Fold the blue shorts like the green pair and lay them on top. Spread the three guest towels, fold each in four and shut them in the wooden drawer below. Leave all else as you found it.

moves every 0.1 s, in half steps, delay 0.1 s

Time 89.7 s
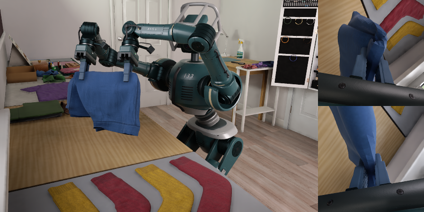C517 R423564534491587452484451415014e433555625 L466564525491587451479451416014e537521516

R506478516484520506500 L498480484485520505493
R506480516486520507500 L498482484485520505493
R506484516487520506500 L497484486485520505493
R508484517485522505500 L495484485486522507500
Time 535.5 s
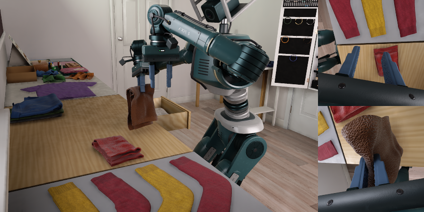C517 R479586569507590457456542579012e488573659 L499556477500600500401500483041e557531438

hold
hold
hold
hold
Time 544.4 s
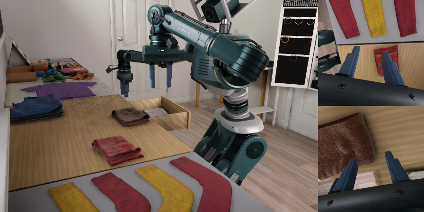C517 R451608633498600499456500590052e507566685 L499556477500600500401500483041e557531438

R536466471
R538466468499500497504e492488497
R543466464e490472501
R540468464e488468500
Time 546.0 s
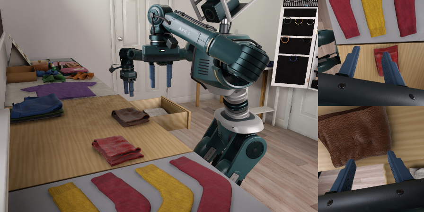C517 R458606625504600495451506587059e505564684 L499556477500600500401500483041e557531438

R477534509495496497503
R477532509494494498500
R477532509496494499500
R478530507497494498500
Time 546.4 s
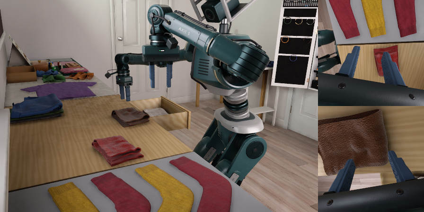C517 R452613627506599492448510585062e504566683 L499556477500600500401500483041e557531438

R487518506
hold
hold
hold
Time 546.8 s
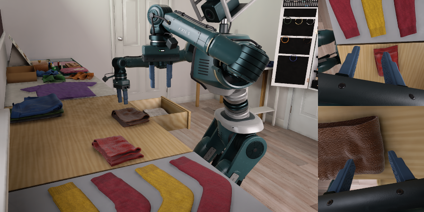C517 R449617628508599490445512583062e503567682 L499556477500600500401500483041e557531438

R500510500
R501520498
R503524499
R503522499
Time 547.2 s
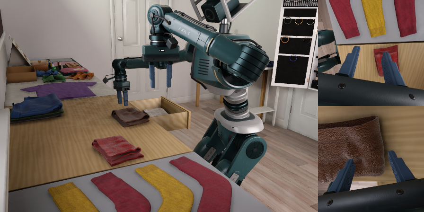C517 R450620628507599490445512583062e504568682 L499556477500600500401500483041e557531438

R503522499
R503522499499500502503
R503524499
R503524499
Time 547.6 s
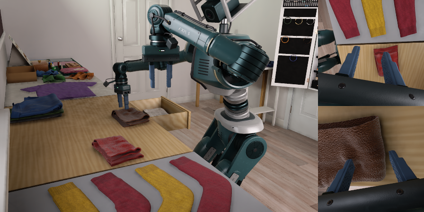C517 R450625627507599490445512583065e505570682 L499556477500600500401500483041e557531438

R503522499
R503520499
R502514501
hold
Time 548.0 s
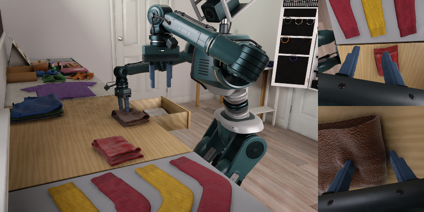C517 R451630627507599490446512583065e505571681 L499556477500600500401500483041e557531438

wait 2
R500500500
R500504500
R500508500
R498508499
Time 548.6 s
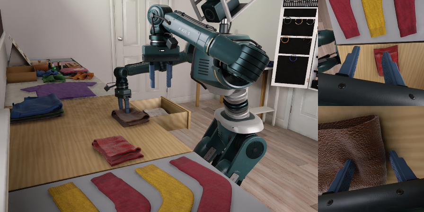C517 R451631628507599490446512583065e505572681 L499556477500600500401500483041e557531438

R500508500
R500510500
R500510500
R500510500
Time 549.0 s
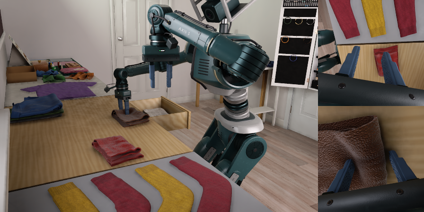C517 R451632627507599490445512583065e505572681 L499556477500600500401500483041e557531438

R500500500
hold
R500500500
hold
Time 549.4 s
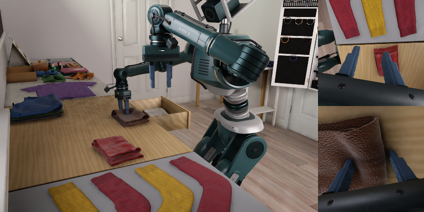C517 R451632627507599490445512583065e505572681 L499556477500600500401500483041e557531438

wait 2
R500502500
R500504500
R500506500
hold
R500506500
hold
R500506500500500500500
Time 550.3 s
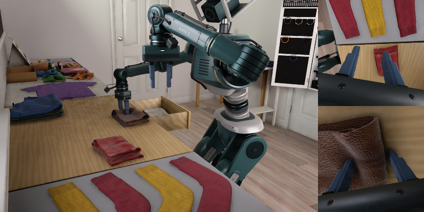C517 R451633627507599490445512583065e505573681 L499556477500600500401500483041e557531438

hold
R501506498500500500495
hold
R501506498500500500496
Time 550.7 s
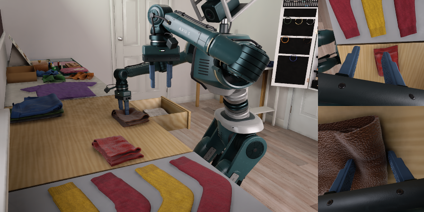C517 R451633627507599489445513583060e505573681 L499556476500600500401500483041e557531438

R502508497
R504506498500500500495
R504506498499500497500
R503508499499500497496
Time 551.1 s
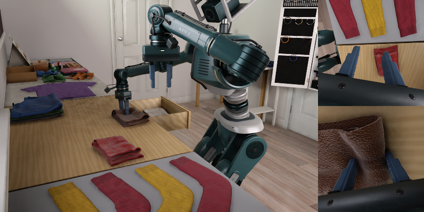C517 R451633626507599488445514582052e506573681 L499556476500600500401500483041e557531438

R502506497498500499500
R504506498498500499495
R504508498
R503508499501500498496
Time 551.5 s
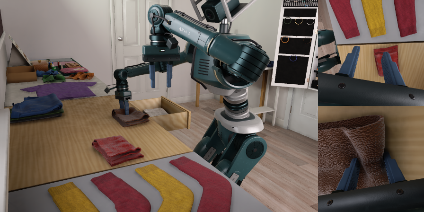C517 R452633625509599485445517582043e506573681 L499556476500600500401500483041e557531438

R504506498499500497500
R504506498498500499495
R505508496497500498500
R504506498497500498496
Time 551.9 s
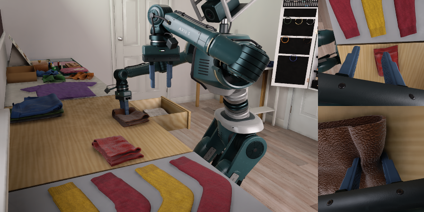C517 R452633625510598484445519582036e506573681 L499556476500600500401500483041e557531438

R505508496498500496500
R504508498498500496495
R505506496497500498500
R504506498497500498495
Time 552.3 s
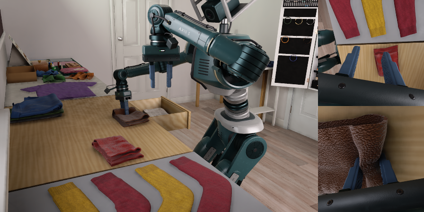C517 R453633624512597481446523581028e506574681 L499556476500600500401500483041e557531438

R505506496
R504506498501500498495
R505506496
R505506496501500498494
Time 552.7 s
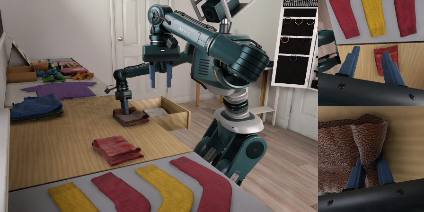C517 R453633623513597480446524581022e506574681 L499556476500600500401500483041e557531438

R505506496
R503506495500500500493
R503506495
R505506496500500500492
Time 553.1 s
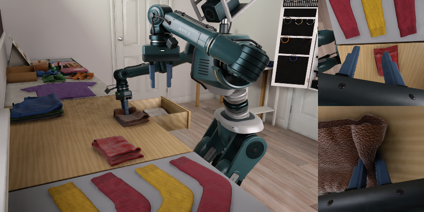C517 R454632622513597480446524581016e506574681 L499556477500600500401500483041e557531438

R506506494
hold
hold
R504508498501500498493
hold
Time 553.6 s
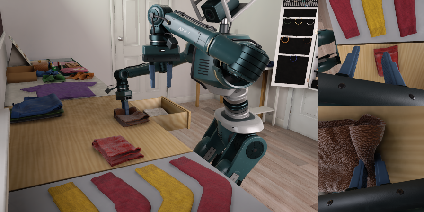C517 R454632622512597479446524581014e506574681 L499556477500600500401500483041e557531438

hold
hold
R504506498
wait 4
R503508499
hold
hold
R502492497
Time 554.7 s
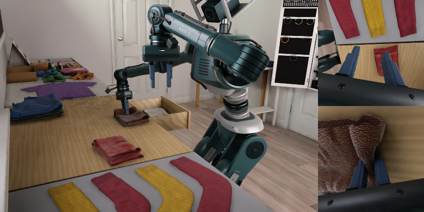C517 R454632622513597480446524581014e506574681 L499556477500600500401500483041e557531438

R504484493499500497500
R506478492
R504474491497500498500
R503470492
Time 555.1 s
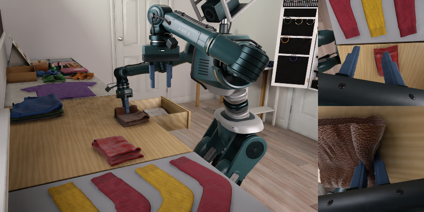C517 R455628620514597479446525581013e505573681 L499556477500600500401500483041e557531438

R504470493498500499500
R504468493498500499500
R506468494
R506468494498500499500
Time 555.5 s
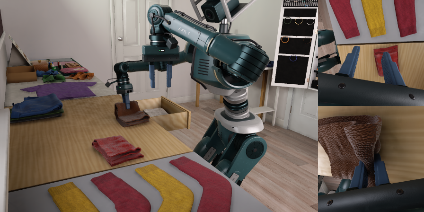C517 R456622619515596478447527580013e505571681 L499556477500600500401500483041e557531438

R503466495498500496500
R503464495498502496500
R504464493498504499500
R506460494498506499500
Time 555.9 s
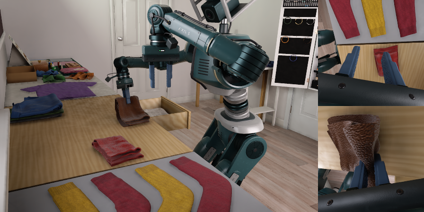C517 R457614618516596477448528580013e504570681 L499556477500600500401500483041e557531438

R506454494498508499500
R506452494498508499500
R508450496498508499500
R507450497498508499500
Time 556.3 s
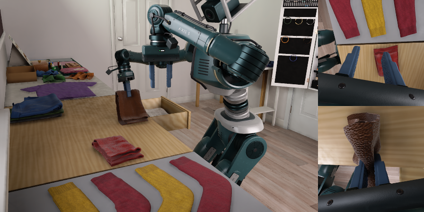C517 R459604617515596475453530583013e504567682 L499556477500600500401500483041e557531438

R507454497498508499500
R508458496498508499500
R509464497498508499500
R510472499498508499500
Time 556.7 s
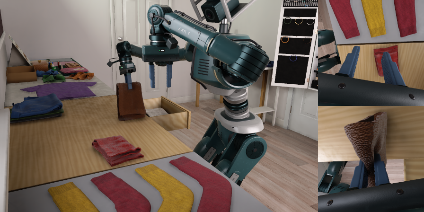C517 R460594616514595473458531585013e503564683 L499556477500600500401500483041e557531438

R509478501498510499500
R509486501500514500500
R509494504500520500500
R511496512500524500500
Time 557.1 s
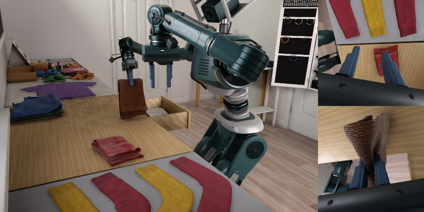C517 R462590616512595471466531589013e504562684 L499556477500600500401500483041e557531438

R512496518501526498500
R512498522503526499500
R514498526502526501500
R515498532502526501500
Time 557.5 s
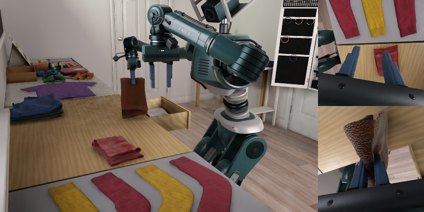C517 R465589620506595470484530594012e510560689 L499556477500600500401500483041e557531438

R516496534500526500500
R516498537501524498500
R515498539501524498500
R517498540502526501500
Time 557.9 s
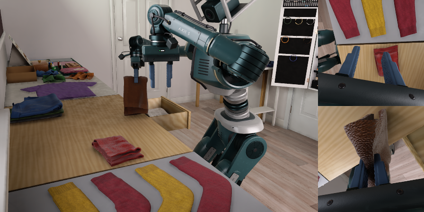C517 R469589628501596470503530596012e519555695 L499556477500600500401500483041e557531438

R517496543502526501500
R517498543503526499500
R517498543501526498500
R517500543501526498500
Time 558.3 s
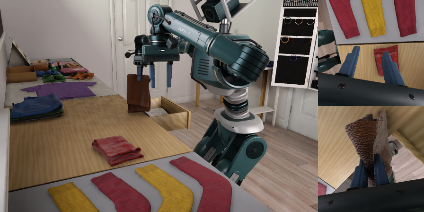C517 R472588638495596472522528593012e531547700 L499556477500600500401500483041e557531438

R517498540502524501500
R516498537502524501500
R517500535501526498500
R517502535501526498500e545472501
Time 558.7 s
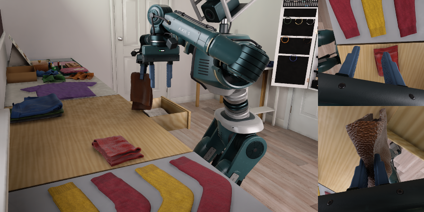C517 R476588646490596474539528588012e543538703 L499556477500600500401500483041e557531438

R518502538503526499500
R520502539502526501500
R521504540501526498500
R523506541501526498500
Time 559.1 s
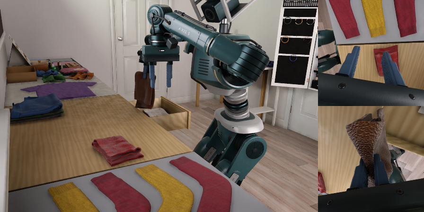C517 R480589655485596478556527578012e553531702 L499556477500600500401500483041e557531438

R525508543501526498500
R523508541501524498500
R521510540503526499500
R518510538503526499500
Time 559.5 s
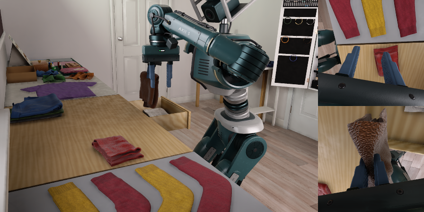C517 R485591664482597482570526566011e563525700 L499556477500600500401500483041e557531438

R518512534501526498500
R518514531501526498500
R514514526503524499500
R510514518502526501500
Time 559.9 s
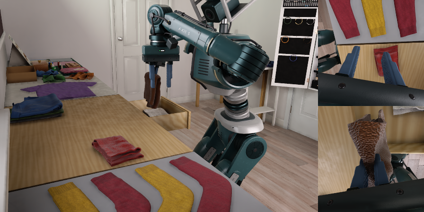C517 R488594672480597487582524551011e569520698 L499556477500600500401500483041e557531438

R507514512500524500500
R503516507500516500500
R499518502499506502500
R498522499498502503500
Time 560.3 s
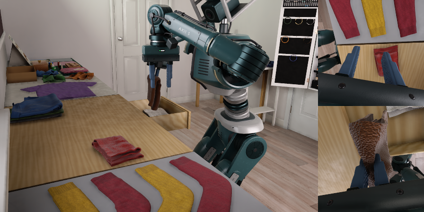C517 R489597674478597490589524539011e571518696 L499556477500600500401500483041e557531438

R500524500
R500528500499500504500
R498530499499500504500
R498532499498500503500
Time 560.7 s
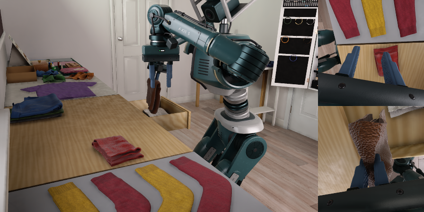C517 R489603674475596489588527539011e570519697 L499556477500600500401500483041e557531438

R500536500498500503500
R500538500498500503500
R498538499498502503500
R498542499499502504500
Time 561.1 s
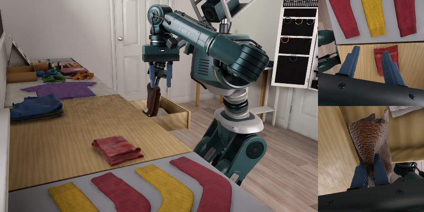C517 R489611674473595487587530538011e567520698 L499556477500600500401500483041e557531438

R498544499499500504500
R498544499497500505500
R498542499498500503500
R500526500
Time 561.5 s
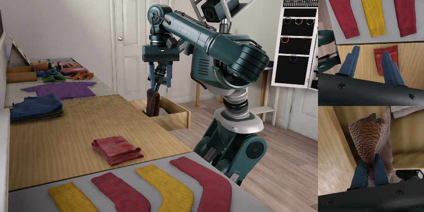C517 R489621673470594486587533537011e563523700 L499556477500600500401500483041e557531438

hold
hold
R500498500499500502500
hold
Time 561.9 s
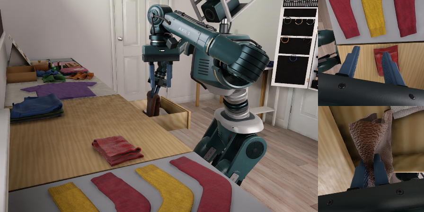C517 R489623673470594486586533538011e561524700 L499556477500600500401500483041e557531438

hold
hold
hold
hold
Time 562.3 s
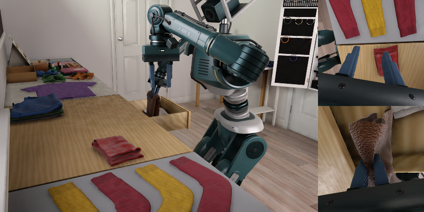C517 R489623673470594486586534538011e561524700 L499556477500600500401500483041e557531438

R487500494497500508500
R474500485495500516500
R471500483492500519500
R474502485492500519500
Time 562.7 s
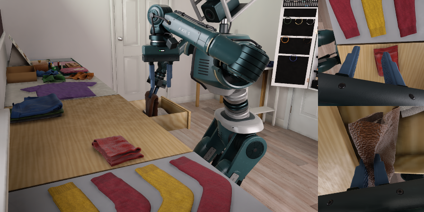C517 R485623671463591483584541537011e561525700 L499556477500600500401500483041e557531438

R478502490492500519500
R482504491492502519500
R486506493493502517500
R492508494496500514500
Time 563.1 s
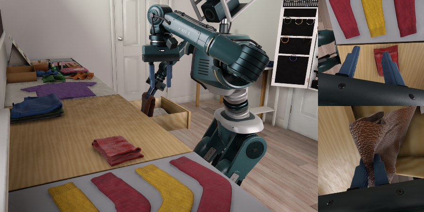C517 R480624669451584479577554533011e560527701 L499556477500600500401500483041e557531438

R495514497497500508500
R495520497498500506500
R497522498498500506500
R497522498497500505500
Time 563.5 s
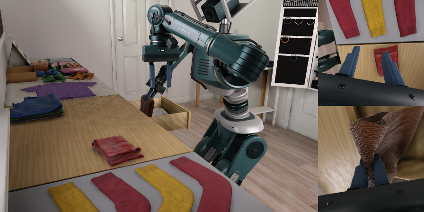C517 R479628668446581477574559533011e560531702 L499556477500600500401500483041e557531438

R499520497497500505500
R503516499
R507512504
R513512506
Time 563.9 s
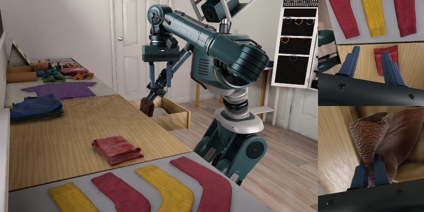C517 R479632668443579476572562532011e561536703 L499556477500600500401500483041e557531438

R519512508
R522510510
R524508511
R525508509
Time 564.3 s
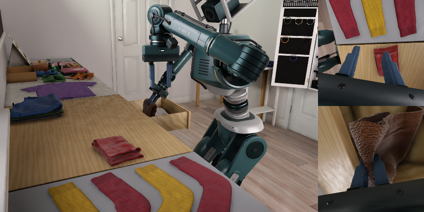C517 R483634670444579476572561532011e563536702 L499556477500600500401500483041e557531438

R523510508
R521510509501500498500
R519510510
R522510510501500498500
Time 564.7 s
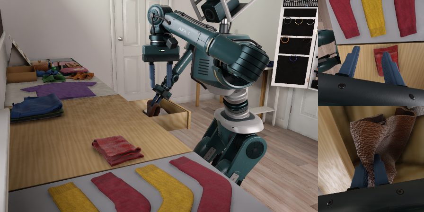C517 R488636672444580476573561532011e565535702 L499556477500600500401500483041e557531438

R522510510501500496500
R522510510501500496500
R522510510502500497500
R522510510502500497500
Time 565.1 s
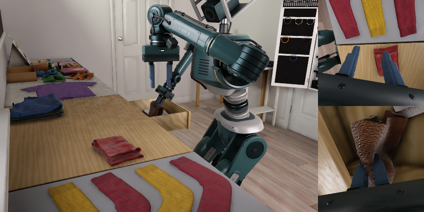C517 R493639674446581477574558532011e566534702 L499556477500600500401500483041e557531438

R523510508502500497500
R523510508502500497500
R514504504
hold
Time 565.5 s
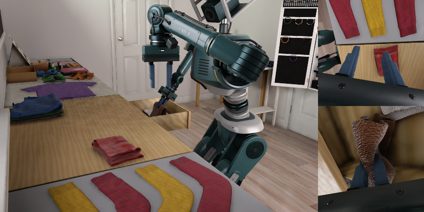C517 R498641676448583478576556533011e568533701 L499556477500600500401500483041e557531438

hold
hold
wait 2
R497490501503500492500
R496480502507500483500
